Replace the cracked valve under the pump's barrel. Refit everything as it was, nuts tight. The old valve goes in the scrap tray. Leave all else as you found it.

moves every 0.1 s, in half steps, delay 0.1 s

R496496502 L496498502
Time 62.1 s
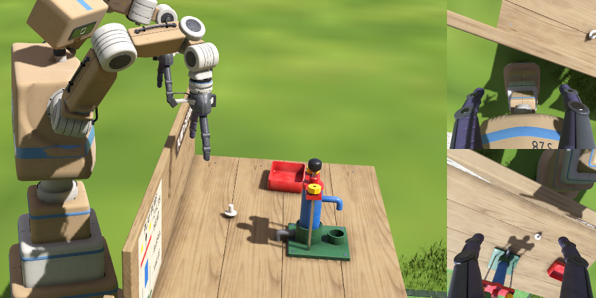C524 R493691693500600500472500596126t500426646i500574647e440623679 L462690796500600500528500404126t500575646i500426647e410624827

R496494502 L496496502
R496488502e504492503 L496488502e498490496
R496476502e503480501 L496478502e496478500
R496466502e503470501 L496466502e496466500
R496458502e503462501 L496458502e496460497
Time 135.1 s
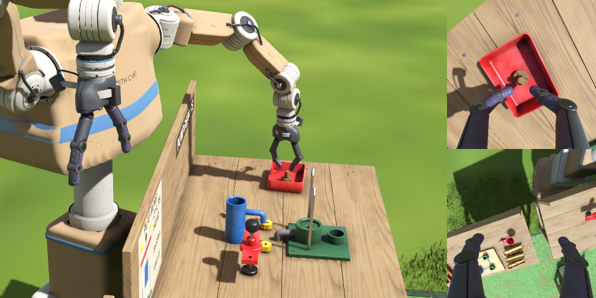C524 R457629527503600499544500590126t500426646i500574647e406563552 L559743780506599508581500442027t500522646i500478647e516633772

L431484412494500504500
L428488408
L430490409494500504500
L428490408
L429488411496500505500
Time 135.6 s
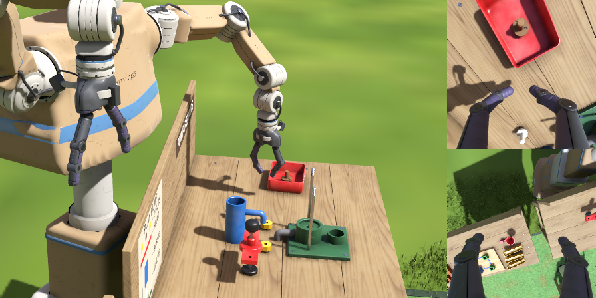C524 R457629527503600499544500590126t500426646i500574647e406563552 L542740758504600505581499442027t500522646i500478647e510629778

L428488408496500505500
L428488408494500504500e528504472
L427490410
L432492414495500502500
L448512435497500503500
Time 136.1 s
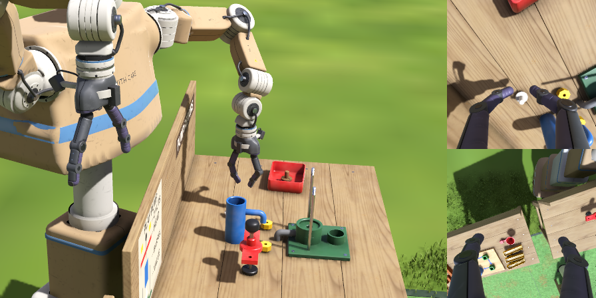C524 R457629527503600499544500590126t500426646i500574647e406563552 L524737735502600502581499442027t500522646i500478647e515630774

L466528459
L482524480
L493508495
hold
hold
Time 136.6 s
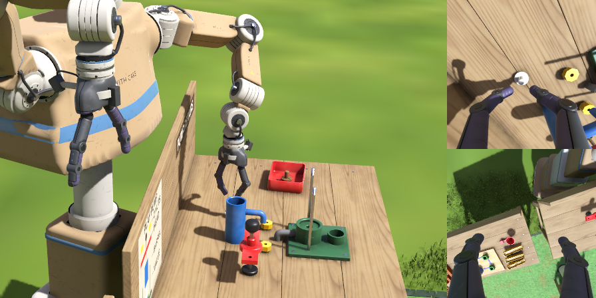C524 R457629526503600499544500590126t500426646i500574647e406563552 L517741725501600500581500442027t500522646i500478647e520635766

hold
hold
L499498502
hold
L499498502
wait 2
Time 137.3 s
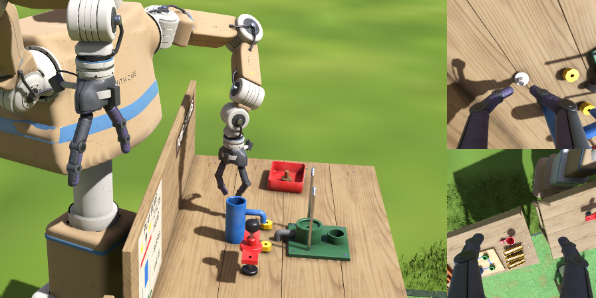C524 R457629527503600499544500590126t500426646i500574647e406563552 L517742725501600500581500442027t500522646i500478647e520635767

L497522501
L498546499
L498550499
L498538499t500494500i500506500
L498520499t500499500i500502500
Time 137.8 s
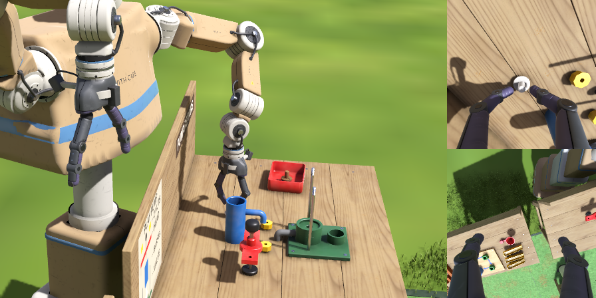C524 R457629526503600499544500590126t500426646i500574647e406563552 L517750725500600501581500442027t500522646i500478647e521639764

Lt500495499i500508498
Lt500495500i500505500
L497498501t500496500
Lt500497501i500503501
L499498502499500502500t500500501i500501500
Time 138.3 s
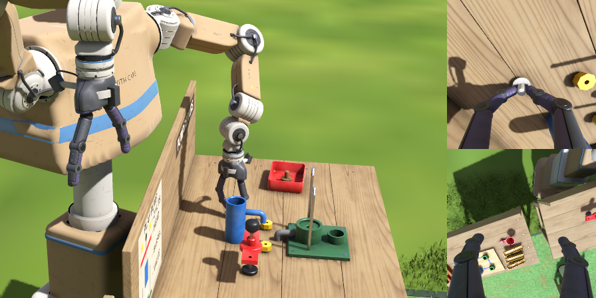C524 R457629527503600499544500590126t500426646i500574647e406563552 L517752725501600500581500442013t500515646i500486646e521641763

Lt500496499i500506498
Lt500492496i500511495
L498494499t500490495i500513494
L501470498t500491496
L512446492t500491497i500513495
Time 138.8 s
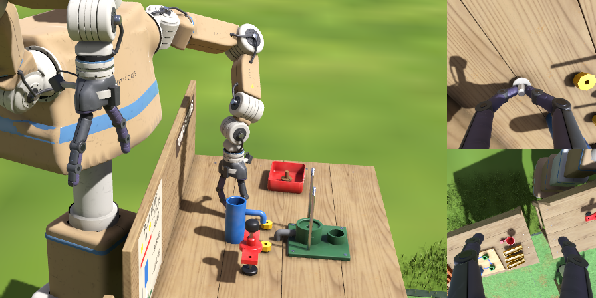C524 R457629527503600499544500590126t500426646i500574647e406563552 L517751725500600500581500441009t500513645i500488646e521641763

L540440475
L568450456
L586456443e540476445
L589460440
L591460441
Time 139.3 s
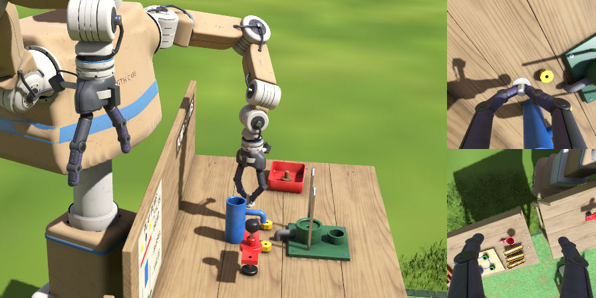C524 R457629526503600499544500590126t500426646i500574647e406563552 L532739716500600500581500442009t500513646i500488646e525635759

L591460441
L591460441501500498500
L589462442
L591460441
L589464442
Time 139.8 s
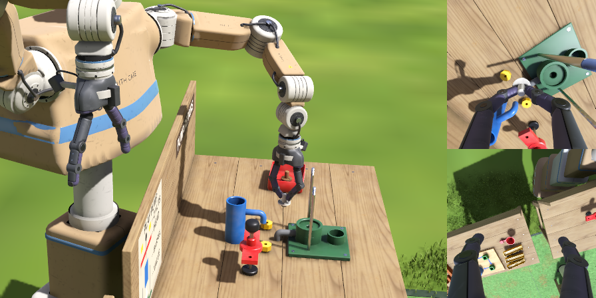C524 R457629526503600499544500590126t500426646i500574647e406563552 L555729701499600500581501442009t500513646i500488646e533630742

L574488451
L554518465
L530542484
L510550497
L499536504
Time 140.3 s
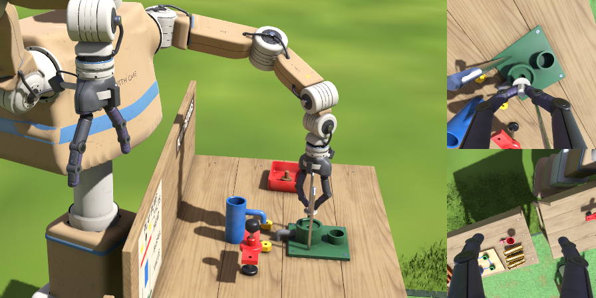C524 R457629526503600499544500590126t500426646i500574647e406563552 L570732691499600500581501442009t500513646i500488646e535633722

hold
hold
hold
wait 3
L495496502
hold
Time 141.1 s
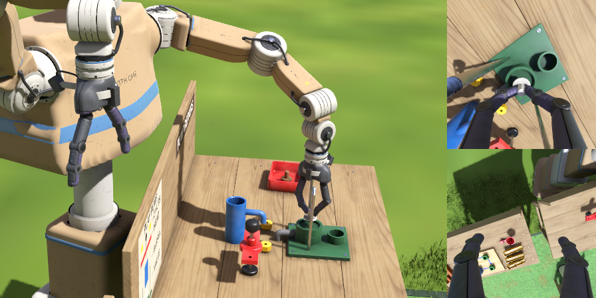C524 R457629526503600499544500590126t500426646i500574647e406563552 L570736691500600500581500442009t500513646i500488646e535636721

hold
hold
L499508502
L499518502
L497522501
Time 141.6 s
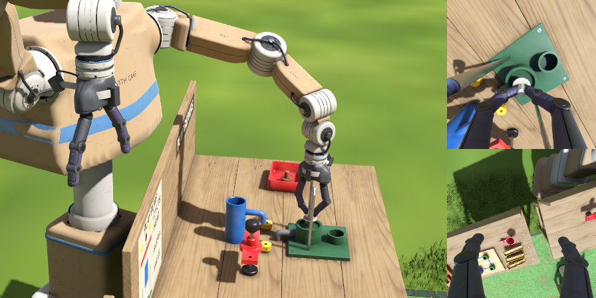C524 R457629526503600499544500590126t500426646i500574647e406563552 L570737691500600500581500442009t500513646i500488646e535636721

L496520500
L497516501
L497516503t500493497i500510496
Lt500498499i500503499
Lt500501500i500499500
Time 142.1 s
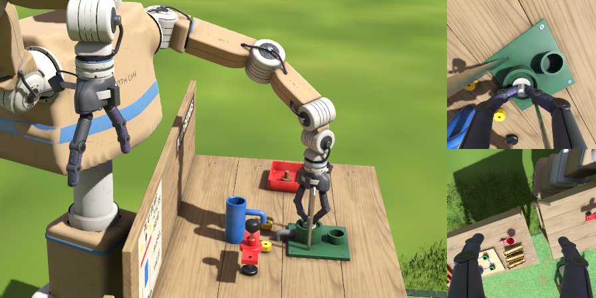C524 R457629526503600499544500590126t500426646i500574647e406563552 L570742691500600500581500442009t500513646i500487646e534640718

L497498501t500503500i500497500
Lt500505500i500495500
Lt500508500i500492500
hold
Lt500504500i500496500
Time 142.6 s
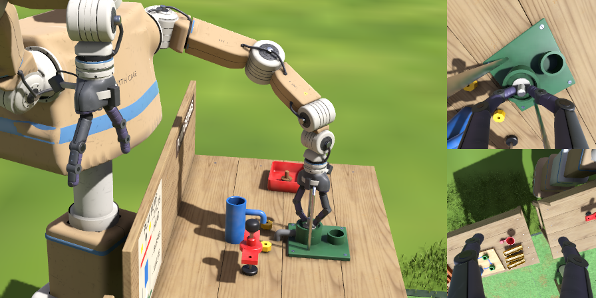C524 R457629526503600499544500590126t500426646i500574647e406563552 L570742691500600500581500442022t500520646i500481646e533641717

hold
L497492503t500506500i500493500
L497470503t500509500i500491500
L497442501
L493418502
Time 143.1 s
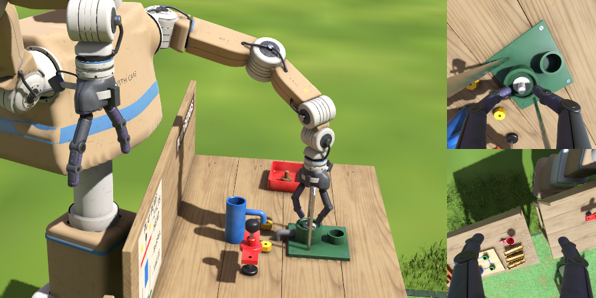C524 R457629526503600499544500590126t500426646i500574647e406563552 L570739691500600500581500442039t500529646i500473646e534639719

L482410502t500505500i500494500e508436535
L451428500t500512500i500488500
L418458501
L399480500499500502500
L395490500
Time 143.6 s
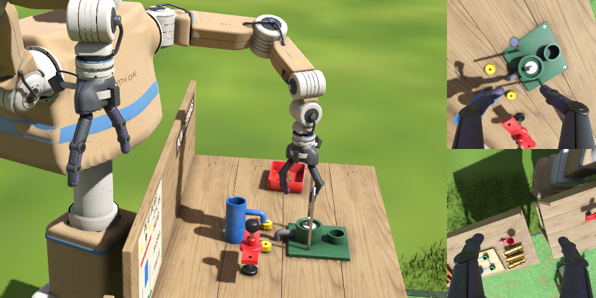C524 R457629526503600499544500590126t500426646i500574647e406563552 L559723691501600500581499442064t500541646i500461646e536627731

L394496502499508502500
L395498505499516502500
L395500507501522503500
L394502509501524503500
L407500509499522502500
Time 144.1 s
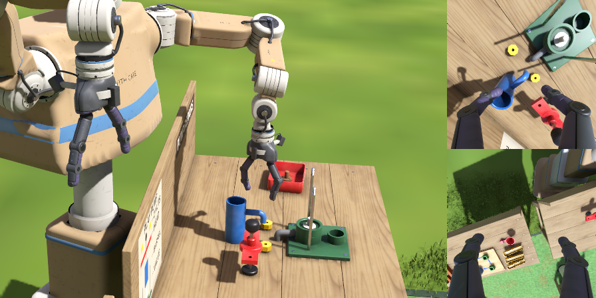C524 R457629526503600499544500590126t500426646i500574647e406563552 L532722692501600500574499432067t500543646i500459646e534628739

L422500509499518502500e501504487
L455500506
L482498502499504502500
L496498500
hold
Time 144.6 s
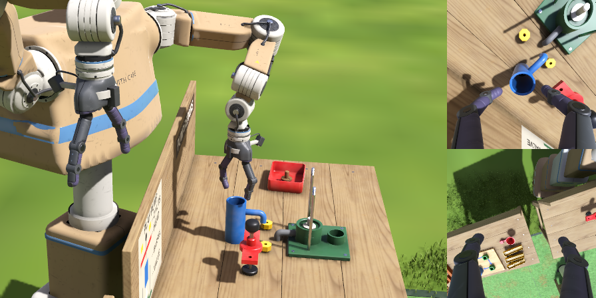C524 R457629526503600499544500590126t500426646i500574647e406563552 L519723693500600499566499425067t500543646i500459646e534629738

hold
hold
L500524500
L500548500503502499500
L500554500
L498540499t500494500i500506500
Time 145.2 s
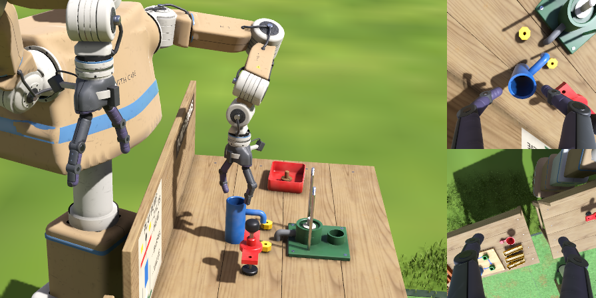C524 R457629526503600499544500590126t500426646i500574647e406563552 L519728693500600500566500425067t500543646i500459646e534632737

L497520501t500496500i500505500
Lt500484498i500523496
Lt500495500i500505500
L499498502t500496501i500499501
L499498502t500487498i500518497
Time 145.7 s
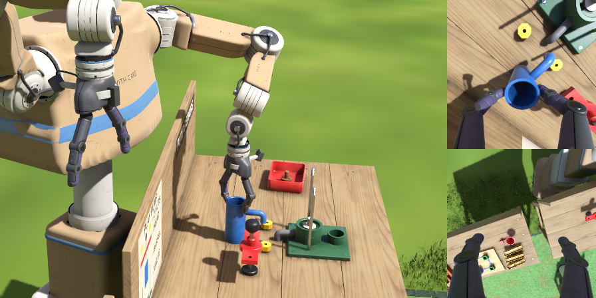C524 R457629526503600499544500590126t500426646i500574647e406563552 L519733693500600500566500424051t500535646i500468645e533636736

Lt500473492i500539486
Lt500464484i500553472
Lt500467487i500548477
L499492502t500471490i500542482
L510466502t500475492i500538485
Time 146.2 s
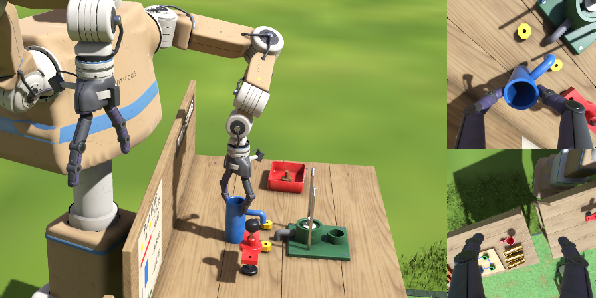C524 R457629526503600499544500590126t500426646i500574647e406563552 L519734693500600500566500424047t500532645i500468646e533636736

L523436500t500477493i500536487
L534416500t500479494i500534488
L540408501i500533489e504430512
L555414502500498500500t500480494i500532489e501424513
L571426504t500480495e498438512
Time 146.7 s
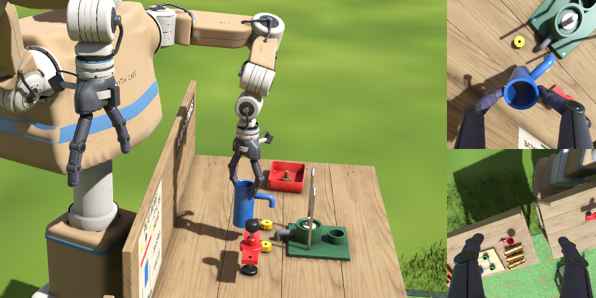C524 R457629526503600499544500590126t500426646i500574647e406563552 L526718693500600500566500424048t500533646i500468646e534625739

L584446504499496502500i500532490e496460505
L591462503i500532489e499460491
L598476501t500479494e503470475
L602486496e507484460
L601494494
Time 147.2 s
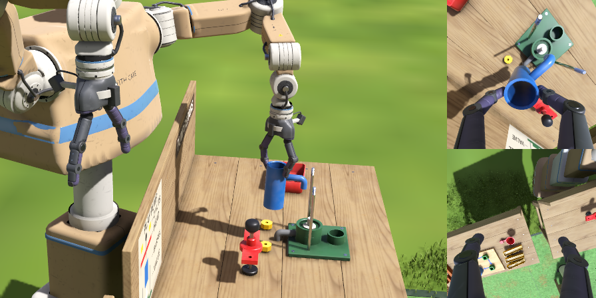C524 R457629526503600499544500590126t500426646i500574647e406563552 L548706693499600500567500426048t500533646i500468646e534613739

L596502494
L570520495
L546540498
L522552500
L504552501
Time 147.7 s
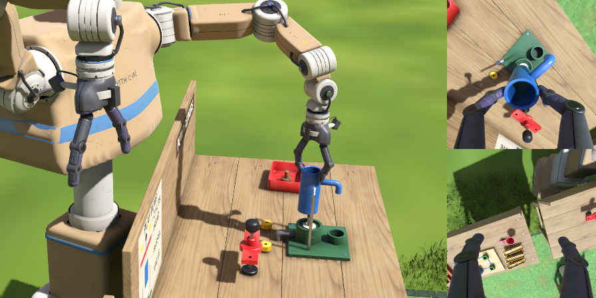C524 R457629526503600499544500590126t500426646i500574647e405563552 L569709691499600500567501426048t500533646i500468646e536616727

L497530503
hold
L497498501
hold
L497498501
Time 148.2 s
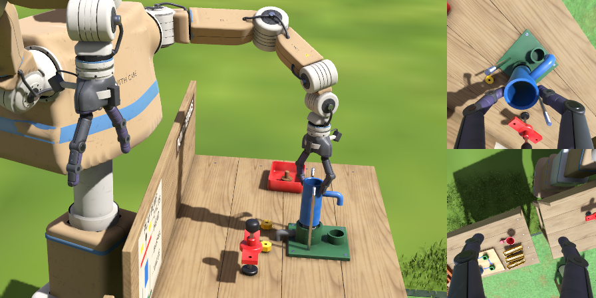C524 R457629526503600499544500590126t500426646i500574647e405563552 L570717692499600500567500426048t500533646i500468646e536620726

L497506501501496498500
L499512504501494498500
L497516501
L497516501500498500500
L496510500
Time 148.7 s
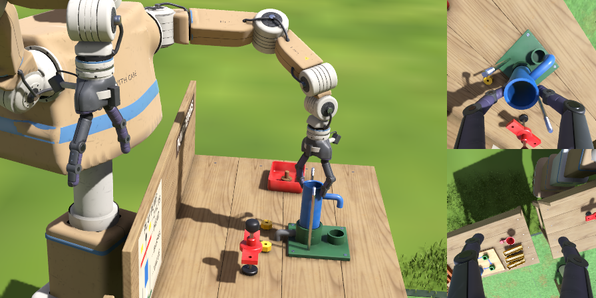C524 R457629526503600499544500590126t500426646i500574647e405563552 L570719692500600500569500428048t500533646i500468646e536622725

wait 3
Lt500489498i500517496
Lt500501500i500501500
Lt500502500i500498500
L499494502t500504500i500496500
L499464502t500508500i500491500
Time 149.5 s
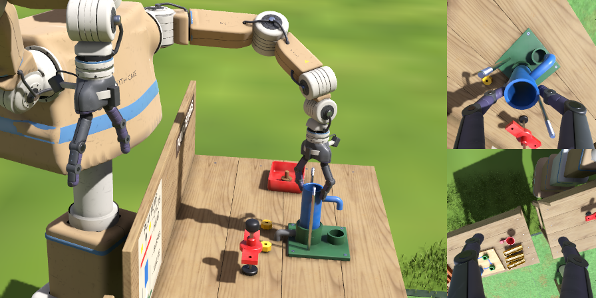C524 R457629526503600499544500590126t500426646i500574647e406563552 L570721691500600500569500428053t500535646i500466646e536623725

L496432499t500498500i500504500
L485418490t500486498i500519497
L471424476t500495500i500504500
L448452452t500493499i500509498
L427480434t500504501i500493501
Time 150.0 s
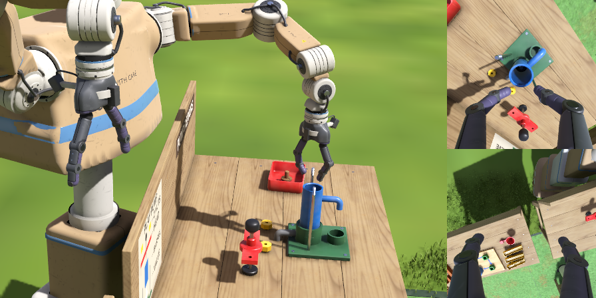C524 R457629526503600499544500590126t500426646i500574647e405563552 L567705688501600500569499428041t500530645i500473646e536614727

L418500428i500495501
L422506429499502502500
L434508443499514502500e498494454
L450510457499528502500e497490458
L461510468500536500500
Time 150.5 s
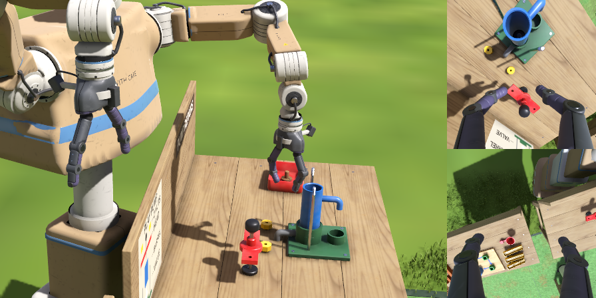C524 R457629526503600499544500590126t500426646i500574647e406563552 L548706671500600500565500424049t500533646i500468647e536613719

L463514469498540499500
L463514469497540501500
L463516469499542502500
L463516467500540500500
L463518467500540500500
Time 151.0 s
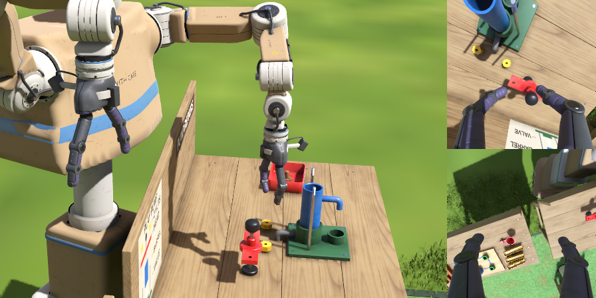C524 R457629526503600499544500590126t500426646i500574647e406563552 L539710662500600500534500406049t500533646i500467647e535614710

L463518469500540500500
L463518469498542499500
L463516469498540499500
L466514472500536500500
L477508483500524500500
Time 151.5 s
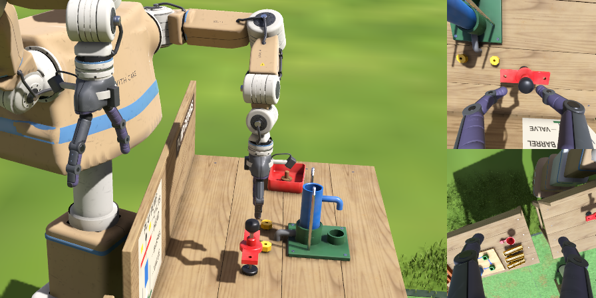C524 R457629526503600499544500590126t500426646i500574647e406563552 L530715653500600500499500400049t500533646i500467647e532616700

hold
hold
hold
hold
hold
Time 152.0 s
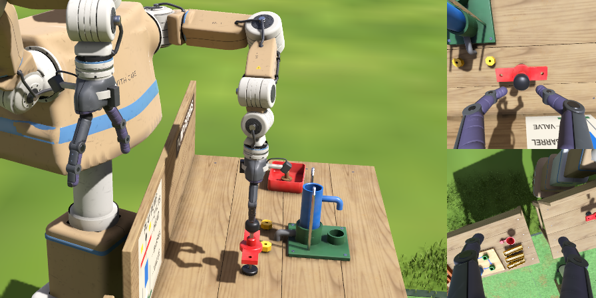C524 R457629526503600499544500590126t500426646i500574647e406563552 L528716652500600500492500400049t500533646i500467647e531617697

L500498504
hold
hold
hold
L499522502
L499544502
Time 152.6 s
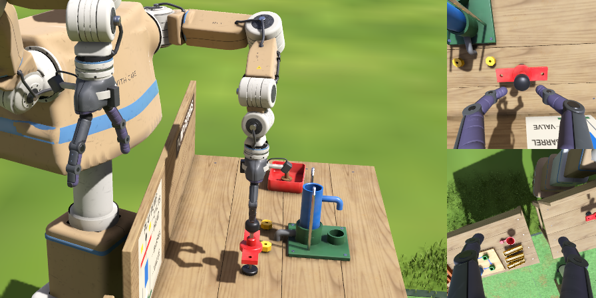C524 R457629526503600499544500590126t500426646i500574647e406563552 L528717652500600500492500400049t500533646i500467647e531617697

L497550503
L497538503t500494500i500506500
L499520504498502499500t500497500i500504500
Lt500488497i500517496
Lt500495500i500505500
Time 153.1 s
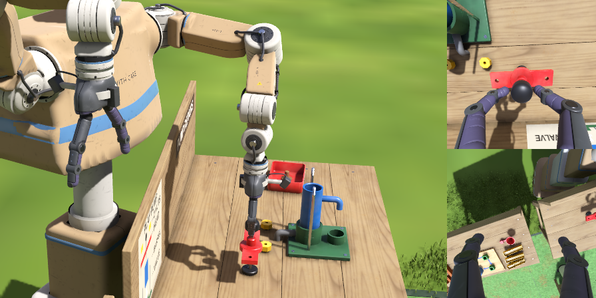C524 R457629526503600499544500590126t500426646i500574647e406563552 L528726652500600500491500400042t500529646i500471647e531624696

Li500504500
L499496502500498500500t500496500i500507499
Lt500485495i500523492
Lt500476489i500536482
Lt500474488i500537481
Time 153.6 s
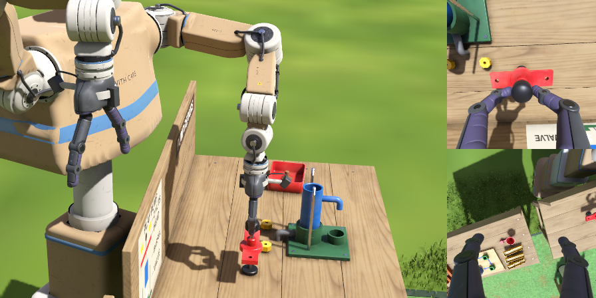C524 R457629526503600499544500590126t500426646i500574647e406563552 L528726652500600500492500400030t500524646i500478646e531624696

L499494502t500473488i500538480
L499472502
L497444501t500474489
L497418503
L499400504
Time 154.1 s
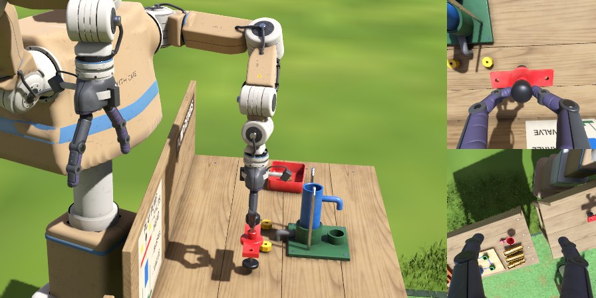C524 R457629526503600499544500590126t500426646i500574647e406563552 L528719651500600500492500400029t500523645i500478646e531621697

L500392504
L499388502
L500392504
L503390508e483420517
L516396521e482422525
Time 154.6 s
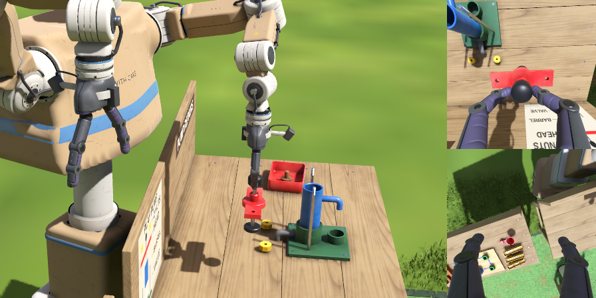C524 R457629526503600499544500590126t500426646i500574647e406563552 L529692652501600499492500400029t500523645i500478646e531604701

L532406534e480426535
L551428552e485444546
L565452566e493466551
L574476575e502488552
L577490579e506500547
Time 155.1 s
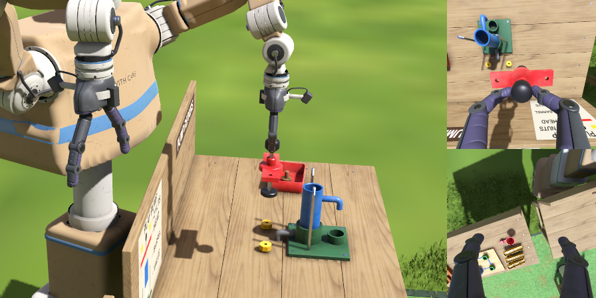C524 R457629526503600499544500590126t500426646i500574647e406563552 L540674663500600500492500400029t500523645i500478646e527587712

L576496576e507506539
L574496575
L576498576
L572500575
L564506567
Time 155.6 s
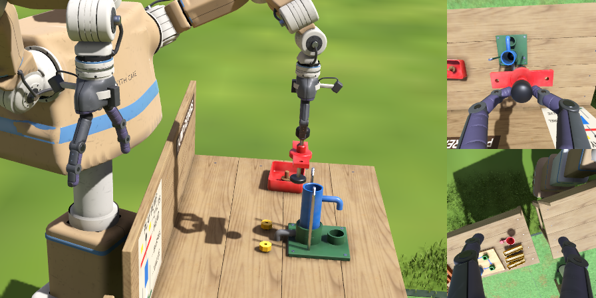C524 R457629526503600499544500590126t500426646i500574647e406563552 L560674682500600500492499400029t500523645i500478646e528588724

L554514555
L532528534
L512536513
L499526504
L496508500500500500500
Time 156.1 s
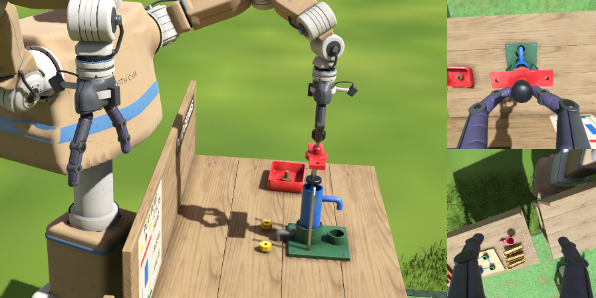C524 R457629526503600499544500590126t500426646i500574647e406563552 L570681692500600500492500400029t500523645i500478646e530593727

L496496500
hold
hold
hold
hold
L496496499
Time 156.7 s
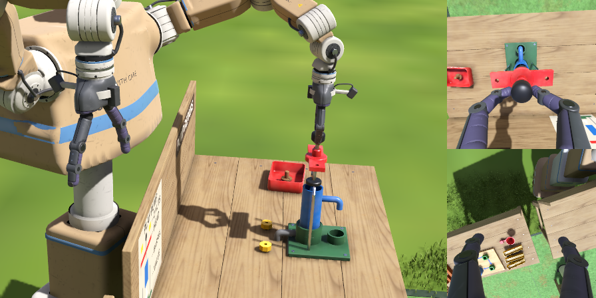C524 R457629526503600499544500590126t500426646i500574647e406563552 L570681691500600500492500400029t500523645i500478646e531594727

hold
hold
hold
L497514503
L496532505e511528500
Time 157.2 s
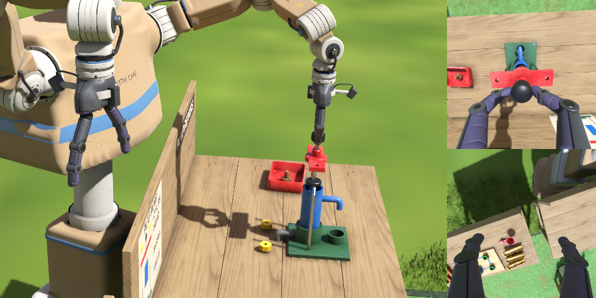C524 R457629526503600499544500590126t500426646i500574647e406563552 L570681691500600500492500400029t500523645i500478646e531594727

L496542505e514540503
L497540503
L497532501
L496524500
hold
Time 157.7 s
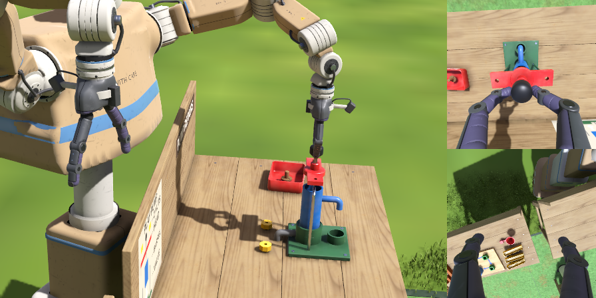C524 R457629526503600499544500590126t500426646i500574647e406563552 L570692691499600500492500400029t500523645i500478646e533601727

hold
L497496501
hold
hold
L497502501
L497506501
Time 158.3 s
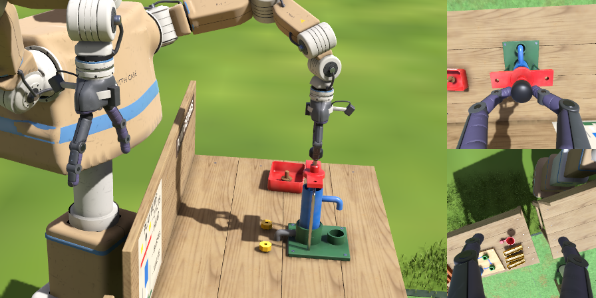C524 R457629526503600499544500590126t500426646i500574647e405563552 L570693691500600500492500400029t500523645i500478646e533602727

L497508501
L497508501
L497508503
L497508503e504520500
L497508503
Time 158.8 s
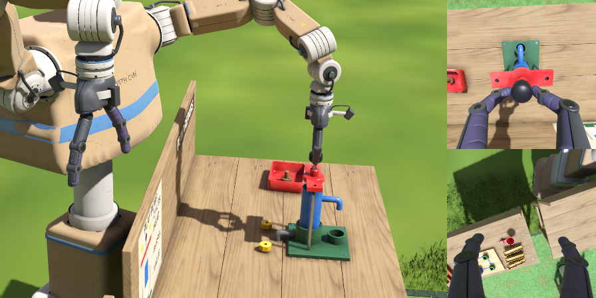C524 R457629526503600499544500590126t500426646i500574647e405563552 L570696691500600500492500400029t500523645i500478646e534604727

L497508501
L497508501
L497508501
L497508501
L497508501
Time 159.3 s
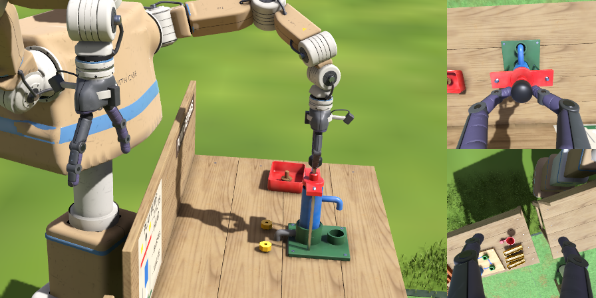C524 R457629526503600499544500590126t500426646i500574647e406563552 L570699691500600500492500400029t500523645i500478646e535607728

L497510501
L497508501
hold
L497498503
hold
